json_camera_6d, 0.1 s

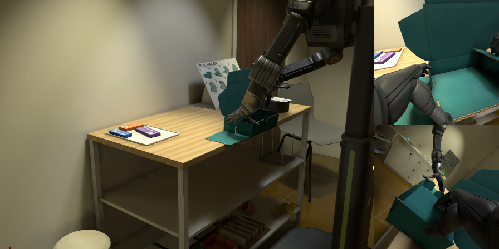R 387 -88 1933, -20 98 4, -64 -10 -77, 44, tips 13 11 105, 18 68 105, 3 67 105, -11 68 102, -23 69 92. L 263 -4 1764, 35 64 68, 80 16 -57, 81, tips 18 32 89, 20 -112 88, 3 -109 93, -11 -108 90, -25 -102 73. Base. Camera 1339, -1 -96 -27
{"right": {"position": [0.387, -0.088, 1.933], "rotation": [0.746, 0.178, -0.642, -0.636, -0.100, -0.765], "gripper": 0.044, "thumb": [0.013, 0.011, 0.105], "index": [0.018, 0.068, 0.105], "middle": [0.003, 0.067, 0.105], "ring": [-0.011, 0.068, 0.102], "little": [-0.023, 0.069, 0.092]}, "left": {"position": [0.263, -0.004, 1.764], "rotation": [0.480, -0.747, 0.460, 0.803, 0.162, -0.573], "gripper": 0.081, "thumb": [0.018, 0.032, 0.089], "index": [0.020, -0.112, 0.088], "middle": [0.003, -0.109, 0.093], "ring": [-0.011, -0.108, 0.090], "little": [-0.025, -0.102, 0.073]}, "base": [0.000, 0.000, 0.000]}

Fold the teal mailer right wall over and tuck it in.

{"right": {"position": [0.386, -0.088, 1.934], "rotation": [0.745, 0.176, -0.643, -0.637, -0.098, -0.765], "gripper": 0.044, "thumb": [0.012, 0.011, 0.104], "index": [0.018, 0.068, 0.106], "middle": [0.004, 0.068, 0.105], "ring": [-0.011, 0.068, 0.102], "little": [-0.023, 0.069, 0.092]}, "left": {"position": [0.261, 0.003, 1.768], "rotation": [0.478, -0.747, 0.462, 0.806, 0.164, -0.569], "gripper": 0.081, "thumb": [0.012, 0.027, 0.094], "index": [0.017, -0.105, 0.094], "middle": [0.003, -0.105, 0.096], "ring": [-0.011, -0.105, 0.092], "little": [-0.025, -0.102, 0.074]}, "base": [0.000, 0.000, 0.000]}
